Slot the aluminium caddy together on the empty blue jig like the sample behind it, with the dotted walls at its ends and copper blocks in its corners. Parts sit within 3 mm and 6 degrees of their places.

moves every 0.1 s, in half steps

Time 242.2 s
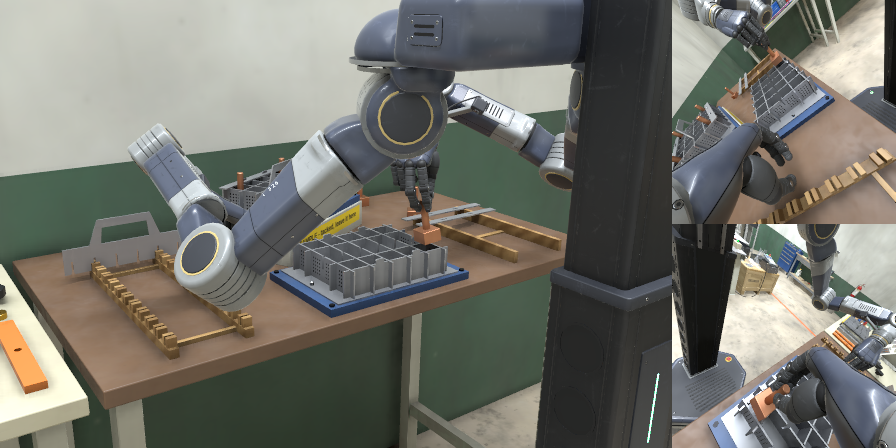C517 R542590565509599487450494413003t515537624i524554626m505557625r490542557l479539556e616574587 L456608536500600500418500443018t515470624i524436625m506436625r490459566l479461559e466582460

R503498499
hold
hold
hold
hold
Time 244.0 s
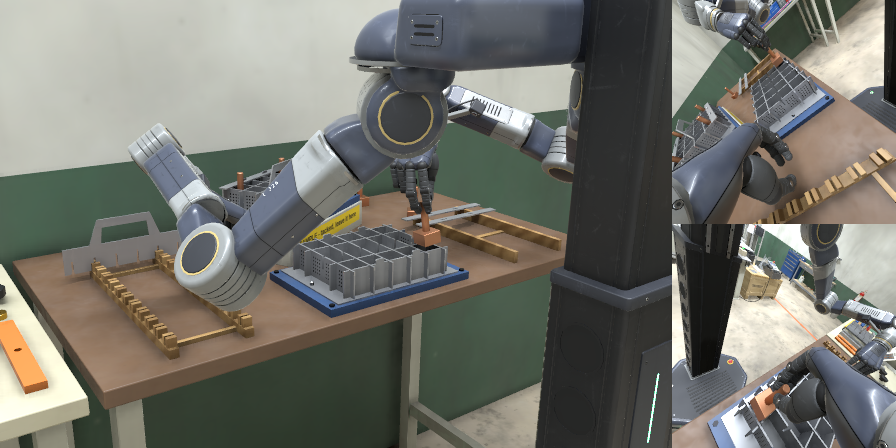C517 R543591565509598485455490411003t515537624i524554626m505557625r490542557l479539556e617572589 L456608536500600500418500443018t515470624i524436625m506436625r490459566l479461559e466582460

R502500501495490502500e493492506
R502500501496492500500
R502498501497494501500e498484510
R503498499497496501500e502482510
R503502499e502490505
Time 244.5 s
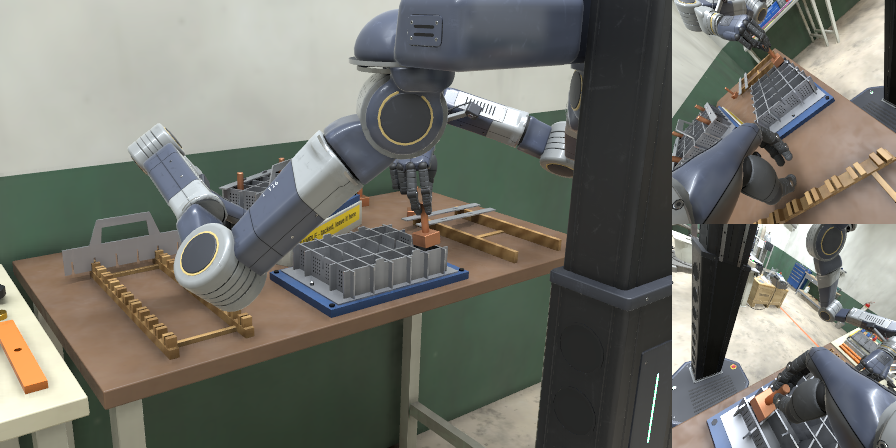C517 R542591565510598481462486409003t515537624i524554626m505557625r490542557l479539556e616569591 L456608536500600500418500443018t515470624i524436625m506436625r490459566l479461559e466582460

R501504498
R498502499
R496500500
R496500500
R498500499501500503500
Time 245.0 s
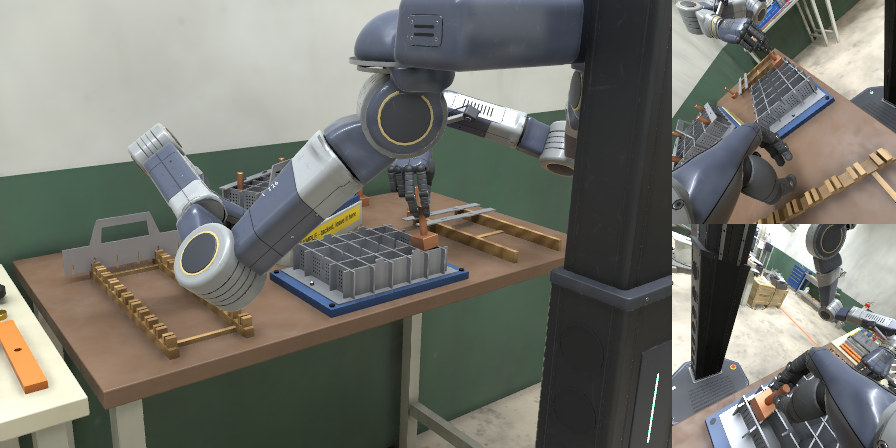C517 R541593566510598481462486409003t515537624i524554626m505557625r490542557l479539556e616569591 L456608536500600500418500443018t515470624i524436625m506436625r490459566l479461559e466582460

R508506497502500510500
R517512496504500517500
R519520495503500519500
R518528494504500517500
R510532496502500510500
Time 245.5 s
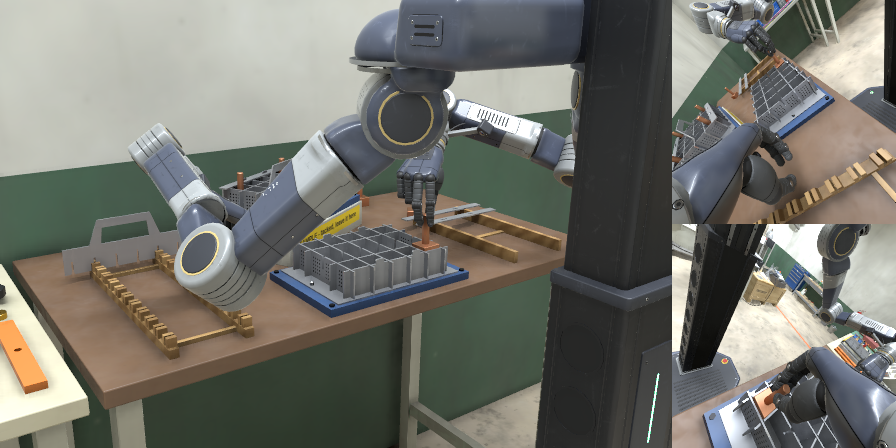C517 R544597565498599483463484408003t515537624i524554626m505557626r490542557l479539556e623575586 L456608536500600500418500443018t515470624i524436625m506436625r490459566l479461559e466582460

R505532498
R502526501
R501516498
R501510498e502498501
R503506499
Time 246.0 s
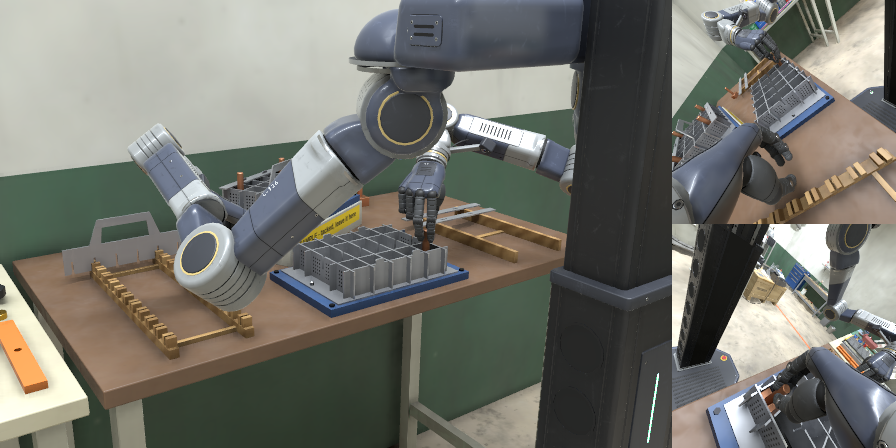C517 R544605565496599484464484408003t515537624i524554626m505557626r490542557l479539556e624578583 L456608536500600500418500443018t515470624i524436625m506436625r490459566l479461559e466582460

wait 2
R503502499t501514495i498493498m500493497l500499501
Rt500505498i499498499m500498499
R503500499t500499500i500501500m500501500l500501500
Rt500498500i500502500m500502500l500501499
R501498498t500497500i500503500m500503500
R501494498t500496500i500504500m500504500
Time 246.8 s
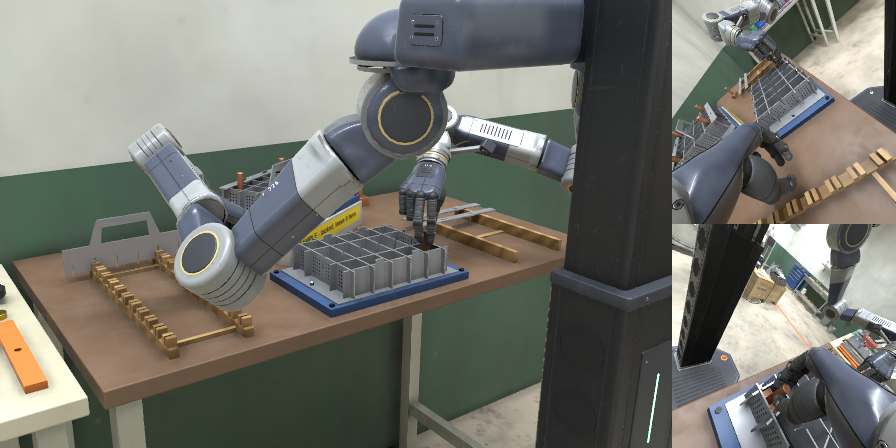C517 R544605565496599484464484408008t515535624i524557626m505560626r490542556l478540556e625578583 L456608536500600500418500443018t515470624i524436625m506436625r490459566l479461559e466582460

R503482499t500487500i501514499m500512499r500500503l501500502
R504468502500502500500t500490500i500514499m501510499r500499504
R503456514500510500500i500510500m501507500r500499507l500500502
R502454531501520498500l500500502
R505470545499530497500r500499505
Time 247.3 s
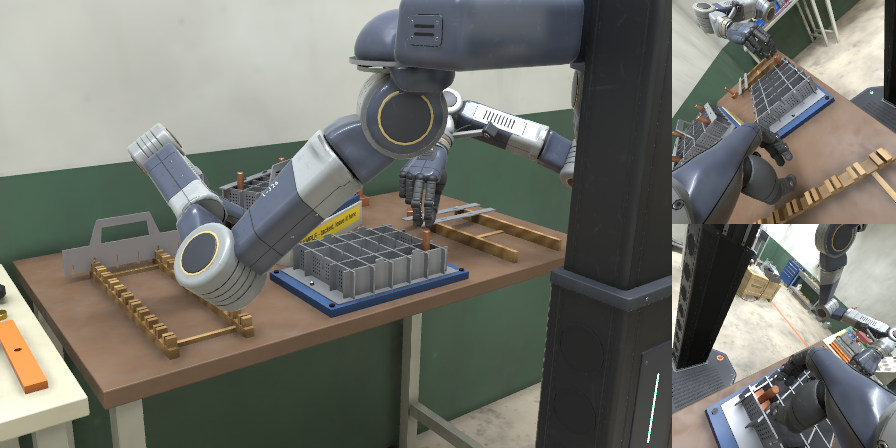C517 R545597568495599485459484410032t515524624i524571625m506571625r490541562l478539558e625575585 L456608536500600500418500443018t515470624i524436625m506436625r490459566l479461559e466582460

R505490550499536497500t500499501i500499500r500500502e525492497
R506500552502536496500r500500502
R505500554502536496500r500500501
R504500554501536498500
R504500552501536498500
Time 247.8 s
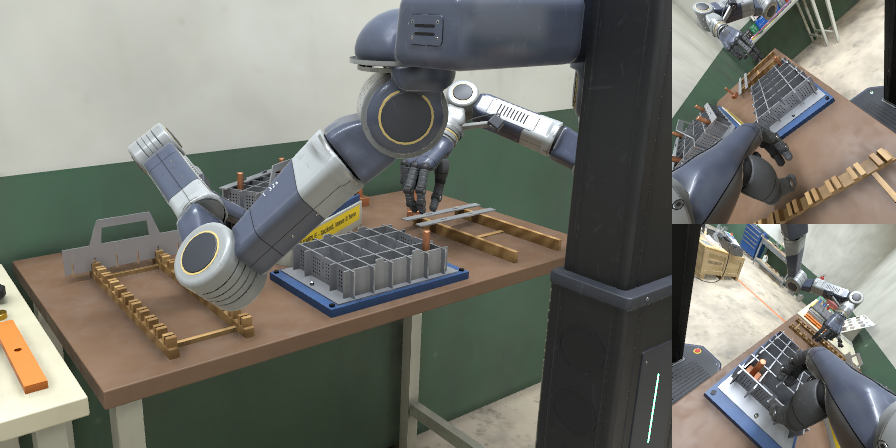C517 R545595584493599487429486431032t515523625i524571626m506571626r490540566l478539559e631574584 L456608536500600500418500443018t515470624i524436625m506436625r490459566l479461559e466582460

R506500552502536496500
R504500552502536496500
R504500552502536496500e516492498
R504500552502536496500
R504500554502536496500
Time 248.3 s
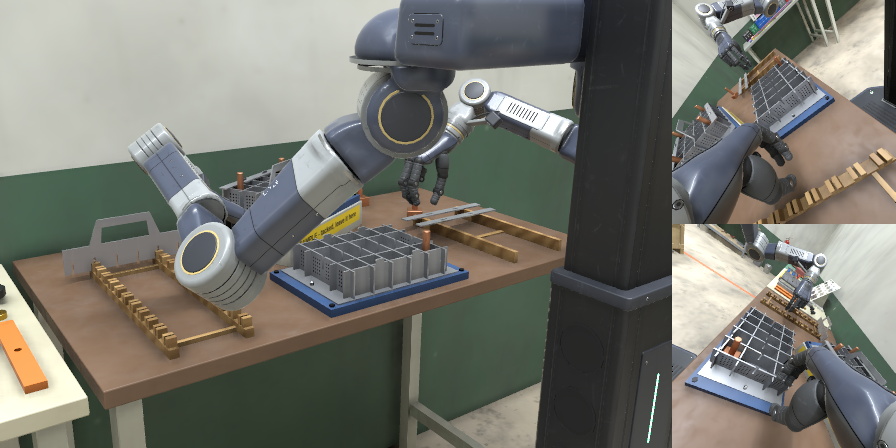C517 R546595597493599489411489456032t515523625i524571626m506571626r490540566l479539559e636573582 L456608536500600500418500443018t515470624i524436625m506436625r490459566l479461559e466582460

R504500554501536498500
R504500552501536498500
R504500552502536496500
R506500552502536496500
R504500552502536496500e507490505
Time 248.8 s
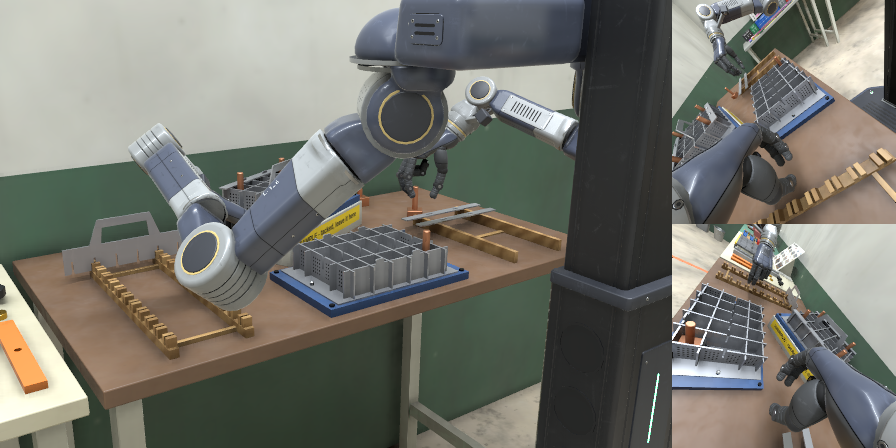C517 R547596613492599492401492492032t515523625i524571626m506571626r490540566l479539559e637573582 L456608536500600500418500443018t515470624i524436625m506436625r490459566l479461559e466582460

R504500554502536496500e504488506
R504500554502536496500e500490506
R504500552503536497500e497492507
R504500552503536497500e497492507
R502500551501536498500e494490510
